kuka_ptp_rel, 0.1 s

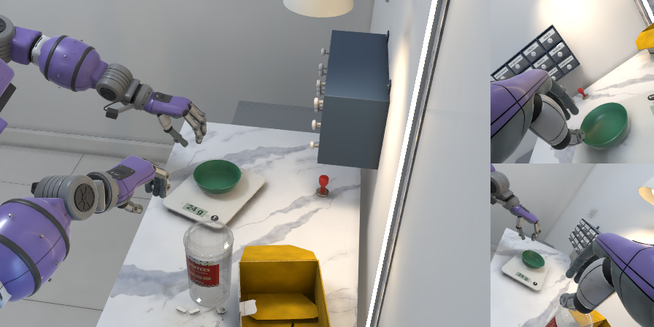R joints 151 33 -95 110 93 -31 21, 499 106 262, 17 38 -91, 36 83 42, 26, tips 15 26 124, 21 67 125, 4 67 125, -12 68 121. L joints 85 112 -64 114 78 -8 22, 492 483 127, 45 -1 -89, -89 2 -45, 24, tips 15 -27 124, 21 -67 126, 4 -66 125, -13 -67 122. Torso joints 251. Camera 806 -717 1000, -12 79 -61, 99 16 1

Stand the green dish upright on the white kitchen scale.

R: PTP_REL {A1 0.02, A2 -0.01, A3 -0.01, A4 0.04, A5 -0.07, A6 0.01, A7 0.09}
L: PTP_REL {A1 3.04, A2 -0.04, A3 -0.78, A4 -1.04, A5 5.99, A6 -2.50, A7 -6.34}
L: GRIP(24.3)
